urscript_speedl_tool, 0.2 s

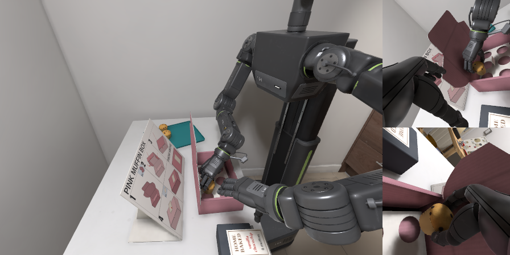R 41 554 459, -30 95 2, -59 -17 -79, 45, tips 12 11 104, 20 68 105, 6 68 105, -9 36 48, -18 34 44. L 109 396 268, -17 97 20, 62 26 -74, 81, tips 13 10 103, 18 -89 104, 3 -90 105, -11 -90 102, -24 -88 86. Base. Camera 661, -2 54 84, 100 4 0

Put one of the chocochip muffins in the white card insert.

speedl(in_tool([-0.001, -0.003, 0.001, 0.01, -0.02, 0.00]), a=5) # right
rq_move(161) # right
set_thumb([0.000, 0.000, 0.000]) # right
set_index([0.000, 0.000, 0.000]) # right
set_middle([0.000, 0.000, 0.000]) # right
set_ring([0.000, 0.000, 0.000]) # right
set_little([0.000, 0.000, 0.000]) # right
speedl(in_tool([0.000, 0.000, 0.000, 0.00, 0.00, 0.00]), a=5) # left
rq_move(0) # left
set_thumb([0.000, 0.000, 0.000]) # left
set_index([0.000, 0.000, 0.000]) # left
set_middle([0.000, 0.000, 0.000]) # left
set_ring([0.000, 0.000, 0.000]) # left
set_little([0.000, 0.000, 0.000]) # left
set_base([0.000, 0.000, 0.00])
